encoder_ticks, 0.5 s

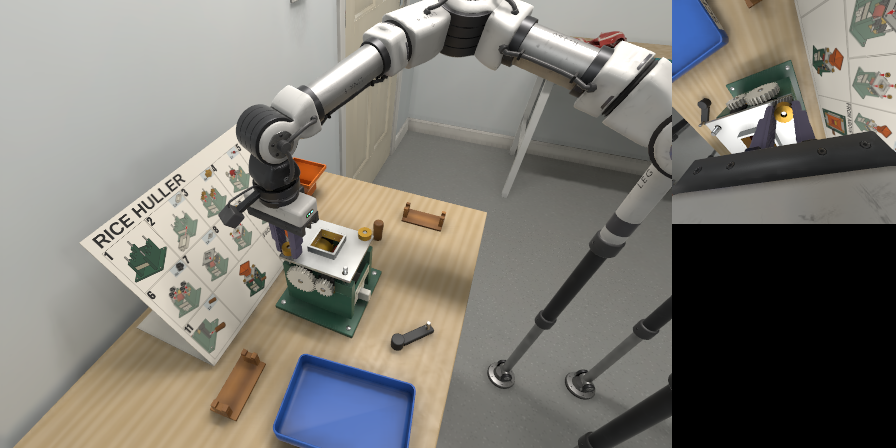R joints 39 105 -106 88 -74 75 161, 803 31 157, -1 0 -100, 90 -44 -1, 23. Torso joints 651. Base. Camera 669 437 614, 8 -71 -69, -100 -9 -2
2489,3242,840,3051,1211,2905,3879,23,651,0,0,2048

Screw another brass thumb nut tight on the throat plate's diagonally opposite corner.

2489,3241,840,3052,1209,2906,3864,35,651,0,0,2048
